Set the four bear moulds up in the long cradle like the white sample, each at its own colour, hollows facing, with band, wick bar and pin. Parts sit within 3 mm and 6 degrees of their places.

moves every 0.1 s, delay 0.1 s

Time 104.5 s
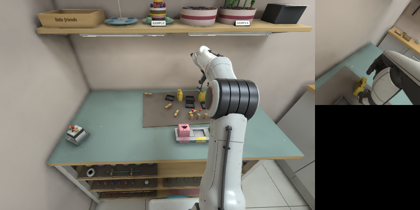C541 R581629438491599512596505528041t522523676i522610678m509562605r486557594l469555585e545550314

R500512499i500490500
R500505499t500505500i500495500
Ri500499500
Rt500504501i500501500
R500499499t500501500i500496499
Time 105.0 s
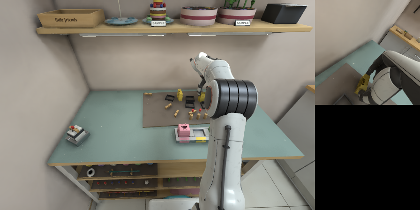C541 R581635437491599512596505528032t522530677i522603678m509562605r486557594l469555585e545550314

Rt500507499i500489498m500500497r500500497l501501498
Rt501514497i502483497m500500495r500500496l501501496
Rt501517497i502483497r500500496
Rt501518497i502483497m500500495r500500496l501501496
R500498499m500500496r500500496l501501497
R500494499m500500496r500500496l501501497
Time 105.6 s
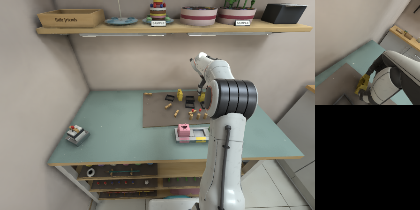C541 R581635437491599512596505528029t522531677i522600678m509562600r486557589l470556580e545550314

R500488498500499500500i502482496m500500496r500501496l500501497
R499479495500494500500m500500496r500501496l500501497
R497473490500487500500m500500496r500501496l500501497
R494472484499479500500i502483496m500501496r500501496l500501497
R493474480499474500500
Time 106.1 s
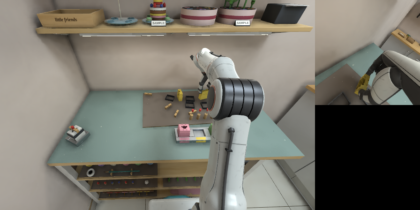C541 R580627435490599511593505537029t522531677i522600678m509562593r486558583l470558575e545547309

R493478479500473500500m500501497r499502498l500501498
R493481480500475500500
R493484481500477500500
R493485481500477500500m500501500r500502499
R494487482499478500500
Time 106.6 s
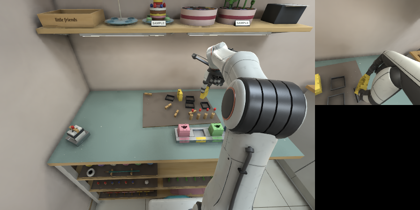C541 R576616425488599504565505576030t522531677i522600678m509563589r486560580l469560573e546538293

R493488483499478501500
R493489482499479501500
R493490482500479501500
R493491481500478501500
R492491480499478501500
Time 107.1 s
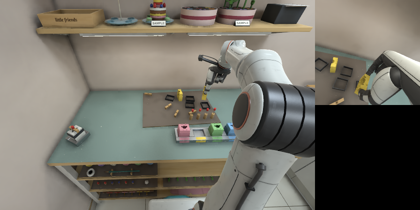C541 R572610415488599498529505596030t522531677i522600678m509564589r486561580l469560572e546535284

R492491480499477501500
R491493479500476501500
R491494478500475501500
R491495477499475501500
R490498476498474501500
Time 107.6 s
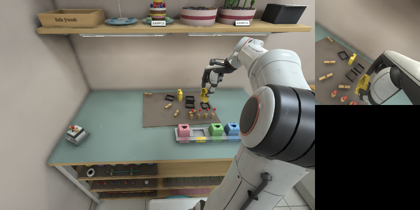C541 R568606404490599494485504599030t522531677i522600678m509564589r486561580l469560572e547534280

R490500476498474501500
R490502475498473501500
R490504474498473502500
R490507473498472502500
R490510473498472501500
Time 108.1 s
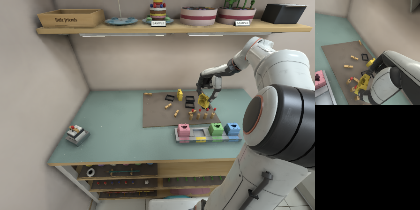C541 R563607391495599490439505579030t522531677i522600678m509564589r486561580l469560572e548534280

R490513473497471501500
R491516473497471501500
R492520473497471501500
R491524472496471501500
R492525474496473501500
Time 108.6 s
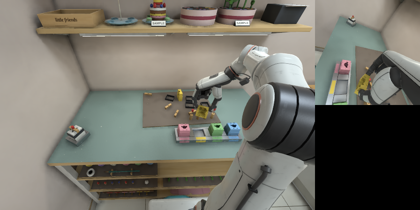C541 R559615376501599488407505536030t522531677i522600678m509564589r486561580l469560572e549535283

R494524476497476501500
R496520482497482500500
R498514488497489500500
R499506494498495500500
hold
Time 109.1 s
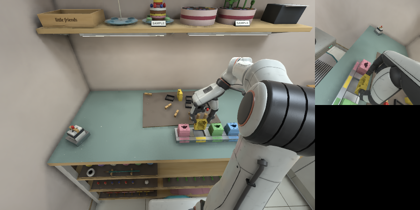C541 R556626366506599487400506498030t522531677i522600678m509564589r486561580l469560572e549536286

hold
R500499500499500501500
hold
hold
R500503499
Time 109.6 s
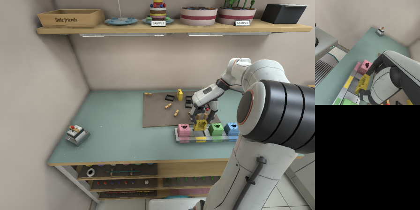C541 R556626365505599486400505496030t522531677i522600678m509564589r486561580l469560572e550536287

R500508499499501500500
R500510499
R500510499500500501500
R500510499
R500510499
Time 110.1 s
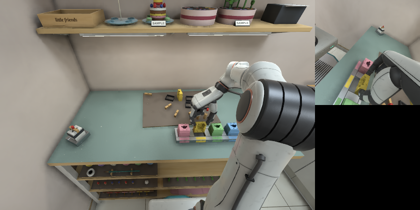C541 R556631365505599485400504497030t522531677i522600678m509564589r486561580l469560572e550537289

R500507499
R500504500
hold
R500501499
hold
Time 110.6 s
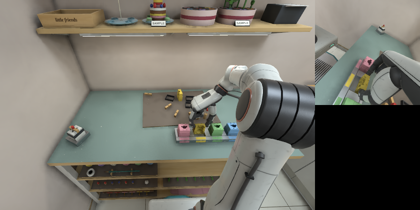C541 R556634365504599485400504497030t522531677i522600678m509564589r486561580l469560572e551537290

hold
R500499499
hold
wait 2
Rt501515497i501486497
Rt500506499i500494499
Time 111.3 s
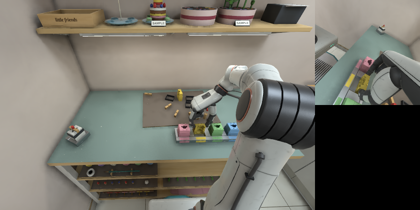C541 R556634365504599485400504497030t522531677i522600678m509564589r486561580l469560572e551537290

R500500500t500499500i500501500
Rt500499500
Rt500498500i501502500
Rt500498500i500502500
Rt500497500i500503500
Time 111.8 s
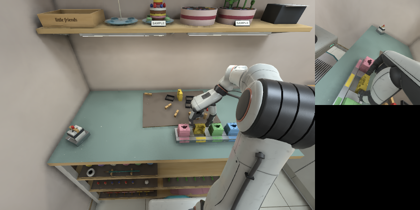C541 R556634365504599485400504497034t522528677i522603678m509564589r486561580l469560572e551537290

hold
R500499499t500499500m500498507r500500504l500500503
R500496499i500501500m500497510r500499506l501497507
R500492499m500497511r500495507l500498505
R500485499m500500509r500497508l501497507
R500480499t500499500i500502500m500501506r499500505l501499506
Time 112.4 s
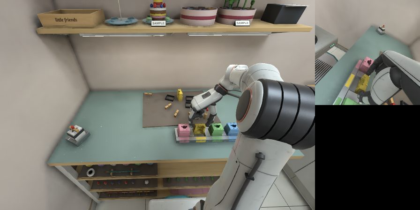C541 R556633365504599485400504497036t522526677i522606678m509561599r486559585l469557578e551537289

R498478504501503500500t500497500i500504500m500501504r500501505l501499505
R497479510501508499500r500500503
R494478520502515499500l500499501
R491478528504520500500r500499502
R491479533505522499500
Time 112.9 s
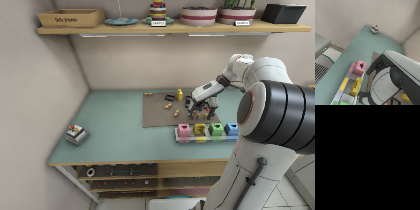C541 R555621370504599486401505510041t522523677i522609678m509562605r486558593l470556584e549536287

R491482536505523499500
R490486538505523499500
R491490538506523498500
R491494539506523498500
R492497540506522498500
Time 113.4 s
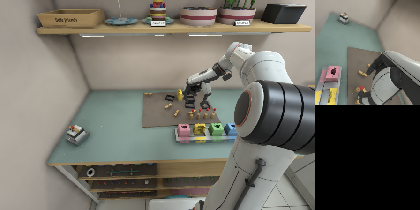C541 R549613390501600491414506550041t522523677i522610678m509562605r486557594l469555584e548536286

R492501540505521497500
R492504540505521497500
R493506540505520497500
R493508540505520496500
R493509538505519496500
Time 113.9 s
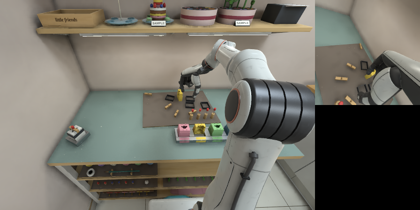C541 R545614413503600494440506580041t522523677i522610678m509562605r486557594l469555584e546537292

R493510536504518496500
R494511534504517495500
R493511533504517495500
R494510530503515495500
R495509526503513495500
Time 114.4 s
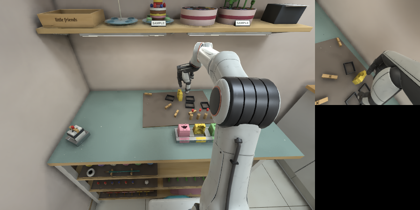C541 R541621432509599496472507596041t522523677i522610678m509562605r486557594l469555584e542542302

R496507519503510496500
R497504511502506497500
R499502505
hold
hold
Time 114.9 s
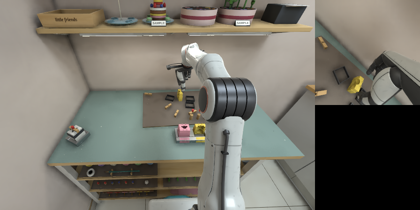C541 R540624442514599496488506599041t522523677i522610678m509562605r486557594l469555584e540546309

hold
hold
hold
R501500499
hold
hold
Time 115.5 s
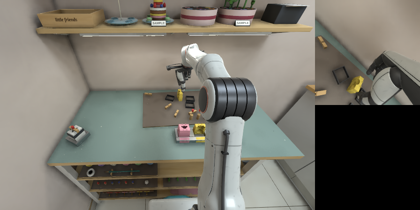C541 R540624442515599496487506599041t522523677i522610678m509562605r486557594l469555584e539546309

hold
R500504500500501500500
R500510500
R500518499
R500521499t500504500i500497500
R500518499t500506500i500492500
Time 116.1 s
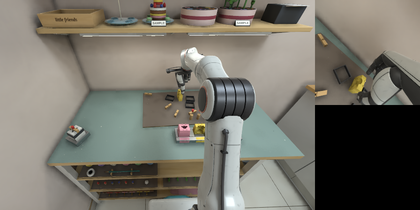C541 R540630442515599496488506599041t522523677i522610678m509562605r486557594l469555584e539547310

R500511499i500495500
R500504499t500505500i500495500
R500501499t499505500i499496500
Rt500503500i500497500
Rt501508498i501491498m500500497r500500497l501501498
Rt501515497i502485497m500500495r500500496l501501496
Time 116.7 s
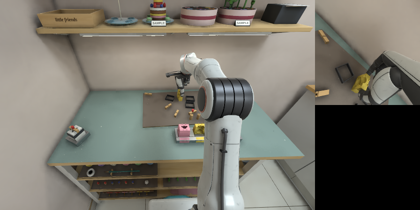C541 R540635442515599496488506599031t521530677i521603678m509562605r486557594l469555584e539547311

Rt501517496i502483496r500500496l502501496
Rt501518497i502483497m500500495r500500496l501501496
Rm500500496r500500496l501501497
Rm500500496r500500496l500501497
Rm500500496r500501496l500501497
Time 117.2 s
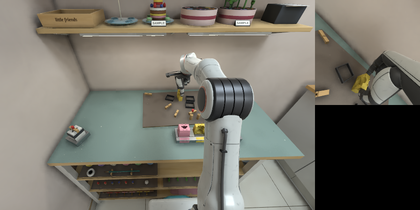C541 R540635442515599496488506599029t522532676i522601678m509562598r486557588l470557579e539547310

R500496499m500500496r500501496l500501497
R500492499m500500496r499501496l500501497
R501484495501502500500m500501496r499501496l500501497
R502476487501505500500
R504471475500510500500
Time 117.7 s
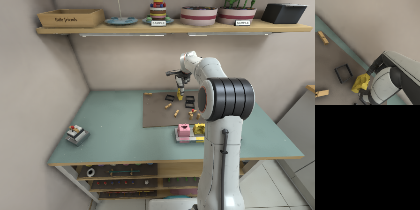C541 R540632441515599496489505599029t522532677i522602678m509562592r486558582l469558574e539546309

R505470463500515500500m500501498r500502499l500501499
R506472455500518500500
R507474450499519500500
R508477448499520500500r499502499
R508479447498521499500
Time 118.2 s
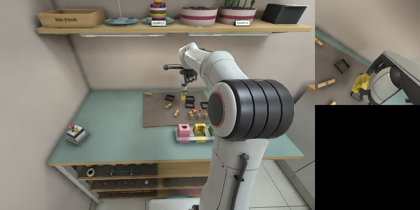C541 R543617421512599494517504598030t522532677i522602678m509564589r486560580l469560572e538536289

R508481446498522499500
R508484445498523499500
R508486444497523499500
R509488444497523499500
R509492443497524499500
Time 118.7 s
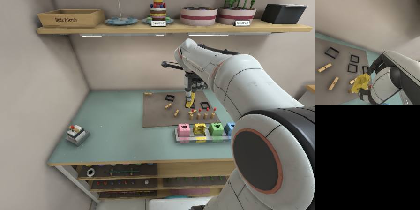C541 R547607392509599490556504583030t522532677i522602678m509564589r485561580l469560572e538531266

R510496443497525499500
R510501446497526499500
R511507448497527500500
R510515456497526500500
R511525466497526500500
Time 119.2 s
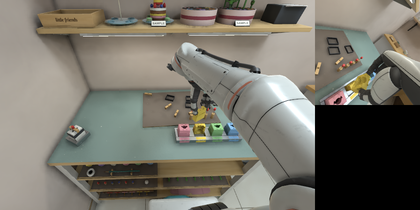C541 R552606362503599486588504548029t522532677i522602678m509564589r485561580l469560572e541532249

R510533482498524500500
R509538498499521500500
R507535507499516500500
R504525509499510500500
R502513506500505500500
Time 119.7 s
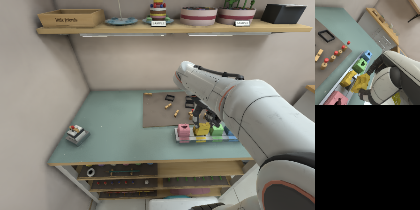C541 R557623354496599486600505508029t522532677i522602678m509564589r485561580l469560572e540531256

R501504502
R501500500
hold
hold
R500503504499501499500
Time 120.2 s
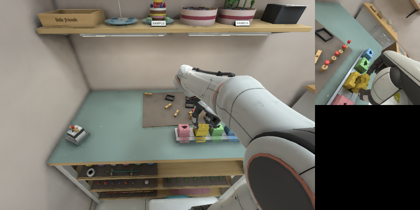C541 R557627356495599486600505504029t522532677i522602678m509564589r485561580l469560572e539531260

R499507507
R500509505
R500510501
R500510500500500500500
R500510500
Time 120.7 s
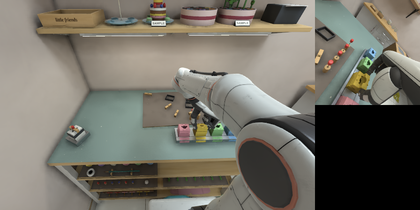C541 R557631358496599485600504503030t522532677i522602678m509564589r485561580l469560572e538531265

R501508500
R501505499
R500502499
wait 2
Rt502512498i501487498
Rt500504499i500495499
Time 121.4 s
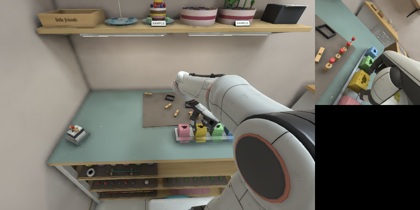C541 R557634358496599485600504503029t522532677i522602678m509564589r485561580l469560572e538531266

Rt500499500i500501500
Rt500499500
Rt500498500i500502500
Rt500498500i500502500
Rt500497500i500503500
hold
Rt500498500i500501500m500498507r501497504l501497504
R501495500m500499508r501496506l500498504
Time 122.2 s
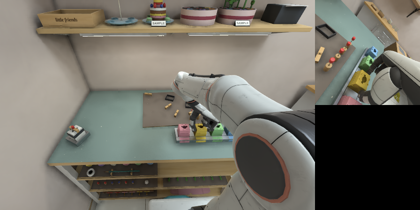C541 R557635358496599485600504503036t521528677i522607678m509564589r485561580l469560572e538531266

R501489499i500499500m500501510r501497510l500498506
R500483499m500500509l500499504
R500479501t500497500i500502500m500499508r500499505l502497505
R500476506500501500500t500492500i500507500r499500503l502498504
R500475514m500500503r499500503l501499504
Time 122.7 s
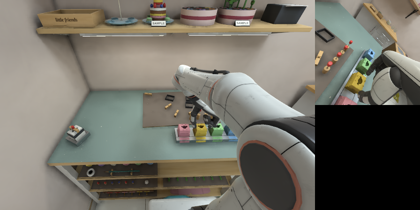C541 R557627359496599485600504503038t521526677i522607678m509562604r486557590l470555580e539531264

R500479531499502499500
R500486547499503499500r500500502l500500502
R499496557500504499500l500500502
R499503559501504499500
R499511558501504499500
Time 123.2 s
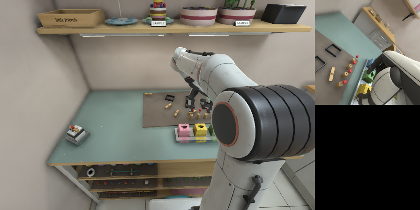C541 R556619381497599485600502497047t521519676i522613678m509562605r486557594l469555584e537534282

R500516557501504499500
R500521555501503499500
R499525552502502499500
R499525546502502499500
R499523540
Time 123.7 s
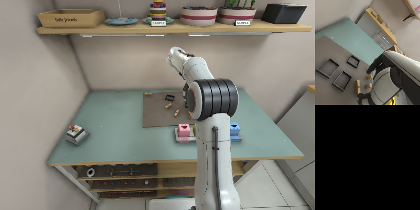C541 R555629410498599484600500491047t521519677i522613678m509562605r486557594l469555585e534550314

R500517529
R500510517502500500500
R500503507
hold
hold
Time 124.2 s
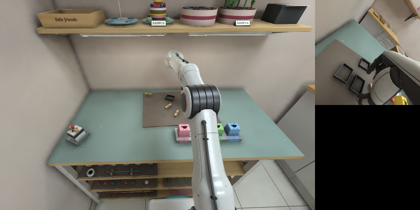C541 R555636422499599485599500490047t522519677i522613678m509562605r486557594l469555585e533562327

hold
R500505499
R500512499
R500519500
R500522500t500504500i500497500
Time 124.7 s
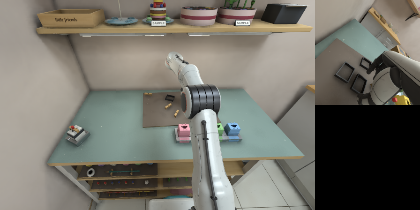C541 R555640422498599486599500490047t522519677i522613678m509562605r486557594l469555585e533562327

R500518499t500506500i500495500
R501511499
R501505499t500505500i500495500
Rt500504500i500495500
Rt500504500i500495500
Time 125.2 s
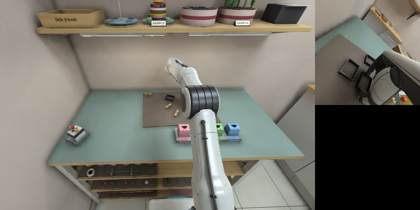C541 R555647422499599486599500490039t521525677i522607678m509562605r486557594l469555585e533563328

Rt500505500
Ri500495499m500500499r500500499l501501499
Rt501510498i501489498m500500495r500500496l501501497
Rt501515497i501484497l501501496
Rm500500495r500500496l501501496
R500499499t501516498m500500496r500500496l501501496
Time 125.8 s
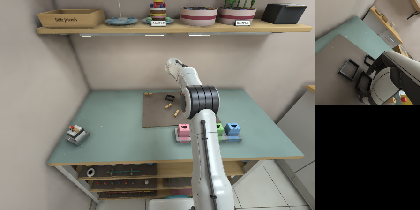C541 R555647422498599486599500490035t521527676i522604678m509562601r486557591l470556582e533563328

R500495499i502485498m500500496r500500496
R500489498m500500496r500501496l500501497
R499476495501499500500m500500496r500501496l500501497
R497464489m500500496r500501496l500501497
R491457476500498500500t501514498m500500496r500501496l500501497
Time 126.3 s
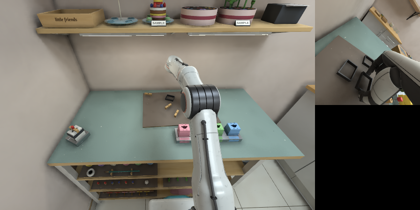C541 R555642421499599486600500490034t521528676i522604678m509562595r486558585l470558577e533561326

R486457463500497500500i501486497m500500496r500501497l500501497
R483463453500497500500t501513498m500501497r500501497
R482472448499497500500m500502498r499502498l500501498
R481483444498497500500t501514498
R481492442498496500500t501515498i502485498m500501499r499502499
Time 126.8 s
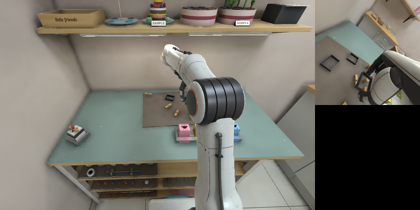C541 R547622401499599488600500495035t521527677i521604678m509563590r486559580l469559573e532543304

R482501441498497500500
R483508443498497500500
R484514447498497500500
R486515453
R491513465499499500500t501513498i501487498
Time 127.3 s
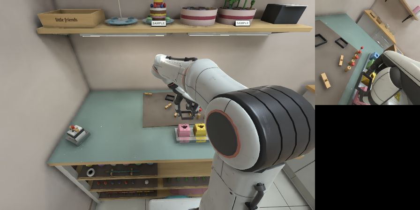C541 R538623371501599487600500502036t521527677i522604678m509564589r485560579l469560572e534533277

R495508479t501512498i501488498
R498504490
Rt501511498i501489498
hold
R500499500499500501500t501512498i501488498
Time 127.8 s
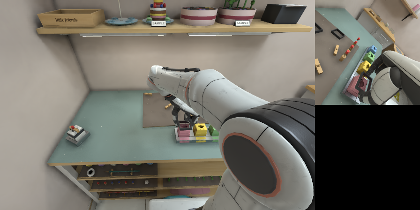C541 R535627360501599487600499503036t521527677i521604678m509564589r485560579l469560572e536532270

Rt501515498i502486498
Ri502485497
R501500499
R501502500t501515498
R501505501
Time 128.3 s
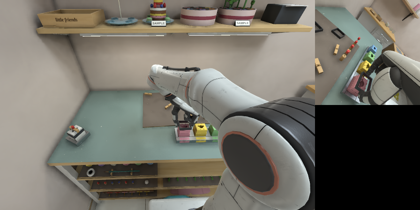C541 R535627360500599486600500503036t521527677i522604678m509564589r485560579l469560572e536532270

R501507500
R501509499
R501510500
R500510500
R500510500
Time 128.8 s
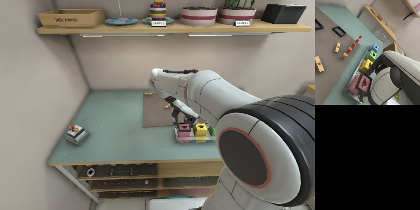C541 R535631361500599486600500503036t521527677i522603678m509564589r485560579l469560572e535532272

R501509499
R501507499
R500504500
hold
hold
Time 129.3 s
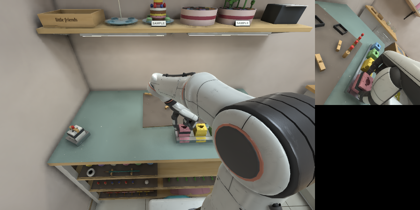C541 R535636361500599486600500503036t521527677i522604678m509564589r485560579l469560572e534532273

Rt501512498i501489498
Rt500504500i500496500
Rt500499500i500501500
Rt500498500i500501500
R501501499t500498500i500501500
Rt500498500i500502500
Rt500496500i500504500
hold
Rt500498500m500499505r500499502l501498503
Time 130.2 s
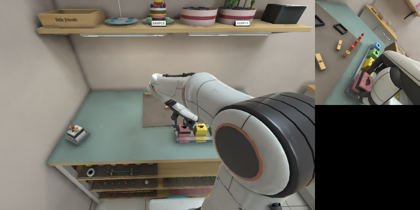C541 R535636361500599486600500503041t521524677i521608678m509564589r485560579l469560572e534532273

hold
R501498500t500501500m500499504r501499502l500499502
R501494500r501499502l500500501
R500489499
R500483499m500499505r500499503l500500503
